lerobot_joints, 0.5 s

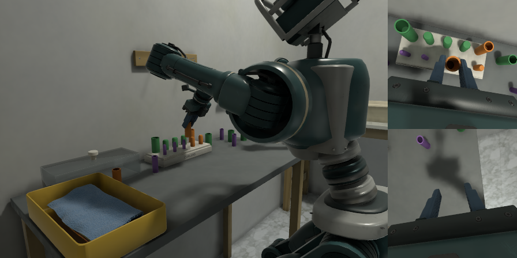R joints -4 91 26 127 -85 95 38, 352 -370 183, 24 0 -97, 1 -100 0, 47. L joints 111 9 -108 93 -106 72 89, 537 -22 147, 57 1 -82, 1 -100 0, 27. Torso joints 287. Base. Camera -237 741 345, 68 -70 -20, -72 -69 -2
{"right_j1.pos": -4.2, "right_j2.pos": 91.1, "right_j3.pos": 25.9, "right_j4.pos": 127.5, "right_j5.pos": -84.6, "right_j6.pos": 95.3, "right_j7.pos": 37.6, "right_grip.pos": 43, "left_j1.pos": 110.8, "left_j2.pos": 9.0, "left_j3.pos": -107.9, "left_j4.pos": 93.2, "left_j5.pos": -105.6, "left_j6.pos": 71.8, "left_j7.pos": 89.1, "left_grip.pos": 25, "t1.pos": 287.5, "forward.pos": 0.0, "left.pos": 0.0, "turn_left.pos": 0.0}

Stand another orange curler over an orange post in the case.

{"right_j1.pos": -4.2, "right_j2.pos": 91.1, "right_j3.pos": 25.9, "right_j4.pos": 127.5, "right_j5.pos": -84.6, "right_j6.pos": 95.3, "right_j7.pos": 37.6, "right_grip.pos": 43, "left_j1.pos": 108.9, "left_j2.pos": -0.1, "left_j3.pos": -106.3, "left_j4.pos": 83.0, "left_j5.pos": -104.5, "left_j6.pos": 72.9, "left_j7.pos": 87.9, "left_grip.pos": 21, "t1.pos": 287.5, "forward.pos": -0.2, "left.pos": 0.2, "turn_left.pos": 0.0}
